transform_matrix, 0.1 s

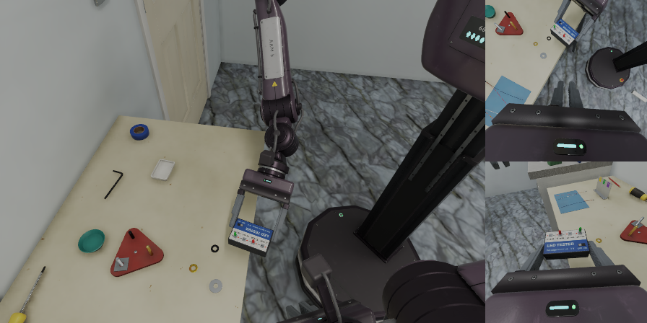R 548 -116 110, 73 47 -50, 54 -84 0, 84. L 617 73 217, -18 -46 -87, -93 36 0, 10. Camera 759 113 698, -40 -51 -76, -80 60 1
right matrix: 0.422 0.540 0.728 0.548 0.274 -0.842 0.466 -0.116 0.865 0.003 -0.503 0.110; gripper: 0.084
left matrix: -0.311 -0.933 -0.179 0.617 -0.810 0.359 -0.464 0.073 0.497 0.001 -0.868 0.217; gripper: 0.010

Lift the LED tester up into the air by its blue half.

right matrix: 0.328 0.757 0.565 0.551 0.381 -0.653 0.654 -0.071 0.864 0.001 -0.503 0.115; gripper: 0.075
left matrix: -0.311 -0.933 -0.179 0.617 -0.810 0.359 -0.463 0.073 0.497 0.001 -0.868 0.217
